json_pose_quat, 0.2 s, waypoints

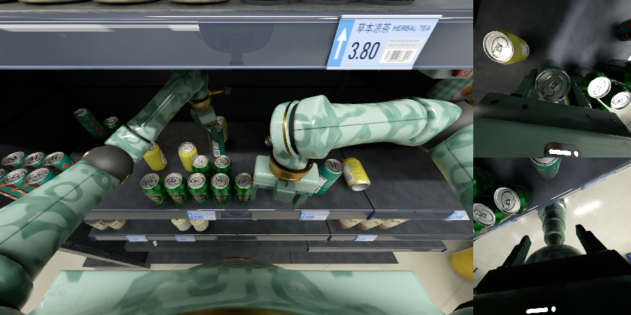R 255 -90 177, 0 0 -100, -18 -98 0, 89. L 527 76 142, 6 -20 -98, -96 -29 0, 57. Base. Head 0 50. Camera 89 0 525, 64 0 -77, 0 -100 0
{"right": {"position": [0.255, -0.090, 0.177], "rotation": [0.001, 0.996, -0.093, 0.000], "gripper": 0.089}, "left": {"position": [0.527, 0.076, 0.142], "rotation": [0.063, 0.797, -0.594, 0.088], "gripper": 0.057}, "base": [0.000, 0.000, 0.000], "head": [0.001, 0.873]}

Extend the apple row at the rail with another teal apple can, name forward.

{"right": {"rotation": [0.002, 0.996, -0.093, 0.000]}, "left": {"position": [0.539, 0.125, 0.142], "rotation": [0.054, 0.868, -0.485, 0.091], "gripper": 0.047}, "head": [-0.002, 0.872]}
